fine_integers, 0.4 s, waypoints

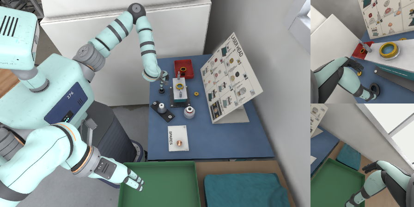R 480 -139 350, 0 0 -100, 100 0 0, 81, tips 13 -10 103, 18 89 104, 3 90 105. L 354 412 93, 0 0 -100, -4 -100 0, 66, tips 13 0 105, 17 -78 106, 4 -79 105. Base. Camera 636 -160 801, -32 48 -82, 91 41 -11
48040,-13872,35005,-22199,-22199,46,8060,1260,-1033,10330,1784,8897,10428,338,8962,10529,35401,41168,9322,-31405,615,20,6568,1261,-11,10464,1744,-7815,10567,367,-7863,10494,0,0,0

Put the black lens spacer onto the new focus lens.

48017,-13889,35079,-22204,-22205,43,8060,1258,-1031,10331,1785,8895,10429,337,8960,10529,33024,41089,4727,-31379,-885,34,6611,1276,-23,10458,1741,-7836,10565,372,-7883,10495,-5,0,0
